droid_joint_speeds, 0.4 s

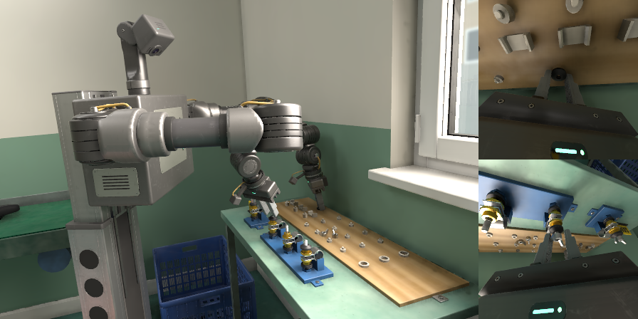R joints 90 -2 -100 119 -66 -31 149, 396 94 93, 27 42 -87, -84 55 0, 25. L joints 92 45 -116 93 -59 -9 145, 572 366 14, 20 2 -98, -12 99 0, 27. Torso joints 677. Base. Camera 481 -899 455, -17 97 -19, 98 16 -7

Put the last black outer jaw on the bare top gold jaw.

[0.12, 0.12, 0.15, -0.03, 0.01, 0.30, -0.26, 0.76, 0.14, 0.03, 0.06, 0.26, -0.17, 0.01, 0.08, 1.00, 0.000, 0.000, 0.000, 0.000]
